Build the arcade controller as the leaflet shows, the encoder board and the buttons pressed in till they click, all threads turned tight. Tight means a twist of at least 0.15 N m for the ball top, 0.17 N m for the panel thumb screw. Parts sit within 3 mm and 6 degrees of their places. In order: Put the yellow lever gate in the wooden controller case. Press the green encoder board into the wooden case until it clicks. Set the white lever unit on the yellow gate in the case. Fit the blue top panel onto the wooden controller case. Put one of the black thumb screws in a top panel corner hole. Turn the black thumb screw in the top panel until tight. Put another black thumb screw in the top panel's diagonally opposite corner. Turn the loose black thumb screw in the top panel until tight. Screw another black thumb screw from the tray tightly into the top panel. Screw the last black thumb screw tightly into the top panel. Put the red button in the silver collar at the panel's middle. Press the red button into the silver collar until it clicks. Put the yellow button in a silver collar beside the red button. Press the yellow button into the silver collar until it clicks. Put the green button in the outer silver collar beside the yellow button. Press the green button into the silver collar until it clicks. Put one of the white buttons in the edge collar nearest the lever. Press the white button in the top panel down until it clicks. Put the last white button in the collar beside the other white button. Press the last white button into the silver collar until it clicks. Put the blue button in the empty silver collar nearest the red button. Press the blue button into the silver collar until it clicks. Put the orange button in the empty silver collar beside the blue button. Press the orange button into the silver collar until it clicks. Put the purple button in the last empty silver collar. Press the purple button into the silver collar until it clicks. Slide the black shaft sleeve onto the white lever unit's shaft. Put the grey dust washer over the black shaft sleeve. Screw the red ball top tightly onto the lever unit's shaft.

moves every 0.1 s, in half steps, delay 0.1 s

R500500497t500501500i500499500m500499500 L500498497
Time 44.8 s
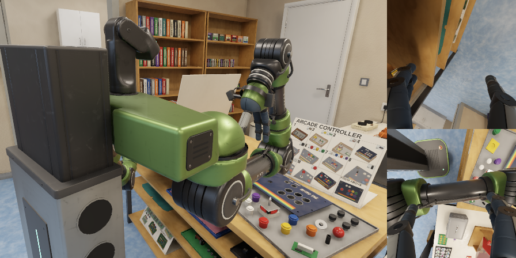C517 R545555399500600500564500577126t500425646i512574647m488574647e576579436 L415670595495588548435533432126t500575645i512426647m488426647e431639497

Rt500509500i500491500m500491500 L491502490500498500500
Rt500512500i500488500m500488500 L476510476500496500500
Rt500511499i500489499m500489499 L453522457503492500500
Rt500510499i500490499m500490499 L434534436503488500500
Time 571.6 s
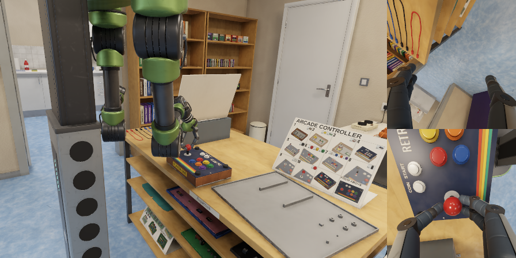C517 R503617549499600499410499457025t500479644i512521645m488522646e485579455 L384608600483583552451539422126t500575645i512426647m488426647e421585506

R501496498501624498500
R501496498499576497500
hold
hold
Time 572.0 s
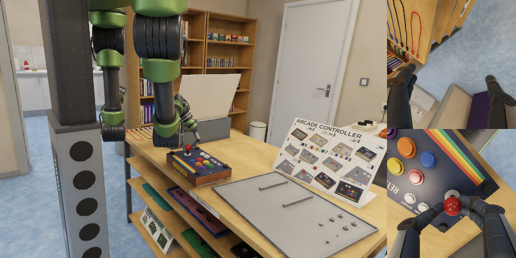C517 R503617549500600500402500520025t500479644i512521645m488522646e484574466 L384608600483583552451539422126t500575645i512426647m488426647e421585506

hold
hold
R501496498500498500500t500512496i500490497m500489496
R501498498500488500500t500503499i500497499m500497499
R501498498500446500500t500499500i500501500m500501500
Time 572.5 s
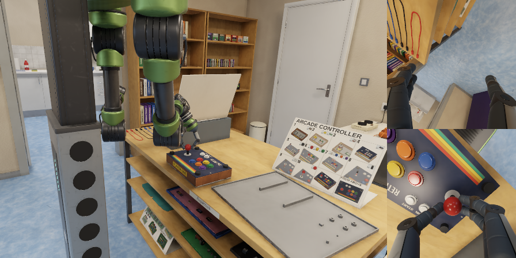C517 R503617549500600500402500521026t500479644i512522646m488522646e484573467 L384608600483583552451539422126t500575645i512426647m488426647e421585506

R498498499500400500500t500498500i500502500m500502500
R498498499500364500500
R499498497501348498500
R499498497503342499500
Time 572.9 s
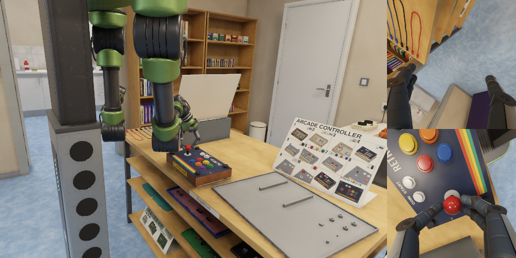C517 R503617549499600499405499469030t500476644i512524646m488524646e484576461 L384608600483583552451539422126t500575645i512426647m488426647e421585506

R501498498503350499500t500501501i500497501m500497500
R501498498504392500500t500502501
R501498498504450500500t500498501i500497501m500501500
R499500497503530499500t500505499i500496499m500496499
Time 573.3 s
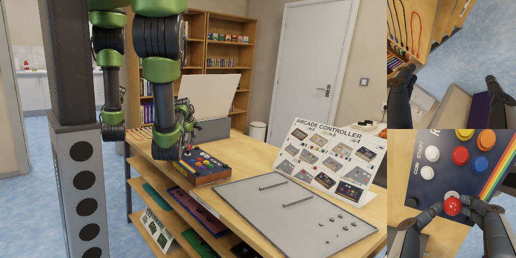C517 R503617549500600499452499412029t500477645i512523647m488523646e486580451 L384608600483583552451539422126t500575645i512426647m488426647e421585506

R500500496500594500500t500513495i500490496m500490497
R499500497500636500500
R501498498501652498500i500491497m500489497
R501498498501658498500t500512496i500490497m500487497
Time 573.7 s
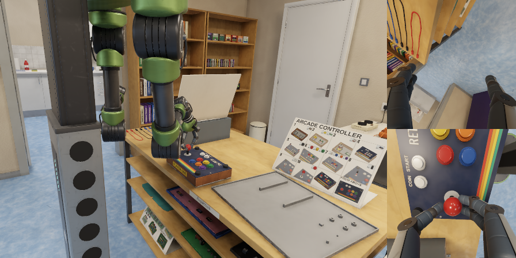C517 R503618549499600499417498444025t500479644i512521646m488522646e485579454 L384608600483583552451539422126t500575645i512426647m488426647e421585506

R501496498502650497500t500510497i500492498m500490497
R501496498499608497500t500503499i500497499m500497499
R501496498499552497500t500499500i500501500m500501500
R501498498498472499500t500498500i500502500m500502500
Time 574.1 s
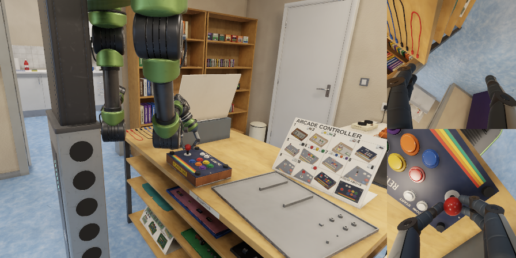C517 R503617548500600500401500515026t500479644i512521646m488523646e484574465 L384608600483583552451539422126t500575645i512426647m488426647e421585506

R500498500500408500500t500498500i500502500m500501500
R499500502500364500500
R500498500500348500500
R499498497503342499500
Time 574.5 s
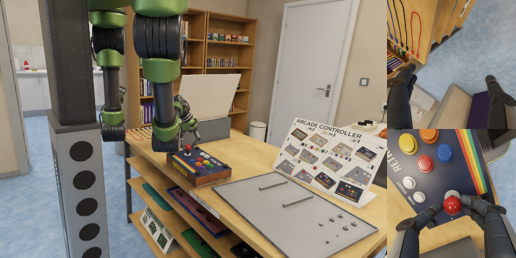C517 R503617549499600499405499469031t500476644i512524646m488525646e484577460 L384608600483583552451539422126t500575645i512426647m488426647e421585506

R501498498503350499500t500502501i500501500m500496500
R501498498506392499500
R502498501504450500500t500498501m500495500
R501498498503528499500t500505498i500495499m500495498
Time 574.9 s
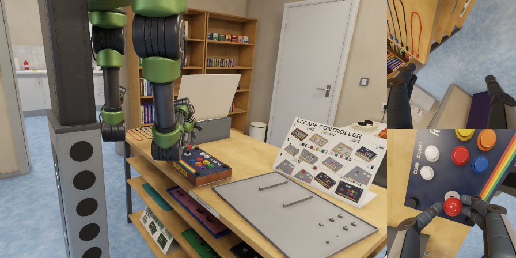C517 R503617549500600499452499412030t500477645i512525646m488523647e486580451 L384608600483583552451539422126t500575645i512426647m488426647e421585506

R500500496500592500500t500513495i500489498m500490497
R500498496500634500500t500520492i500484496m500485495
R499498497501654498500t500516494i500489497m500486495
R501496498501660498500t500517493i500488496m500484494
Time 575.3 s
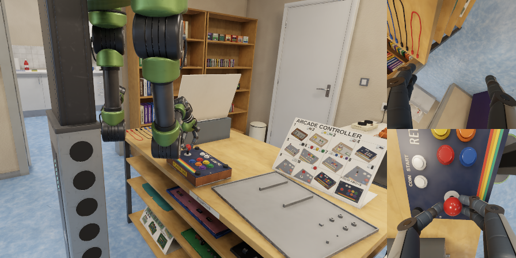C517 R503618549499600499418499443025t500479644i512521646m488522646e485580453 L384608600483583552451539422126t500575645i512426647m488426647e421585506

R501496498499654497500
R502496501500612496500t500516494i500490497m500481494
R501496503499564497500
Rt500514495i500492498m500479493
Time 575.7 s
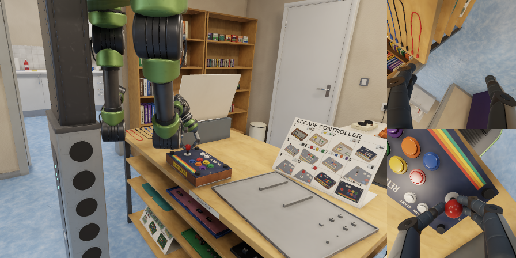C517 R503618547500600499401500515022t500482643i512517645m488525647e484575465 L384608600483583552451539422126t500575645i512426647m488426647e421585506

hold
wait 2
Rt500507498i500497499m500489497
Rt500501500i500499500m500499500
R504496509503500499500t500499500i500502500m500501500
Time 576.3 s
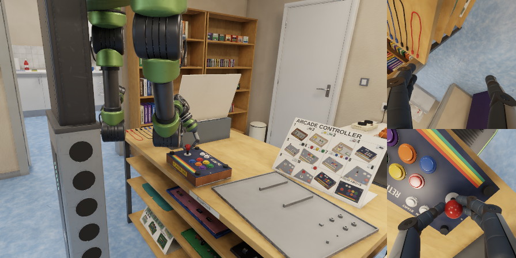C517 R503618547500600499402500520022t500481643i512516645m488525647e484574466 L383608600483583553451539422126t500575645i512426647m488426647e421585506

R504496509503492499500t500497500i500503500m500502500
R502496508502462501500
R502498508502426501500
R500498507502398501500
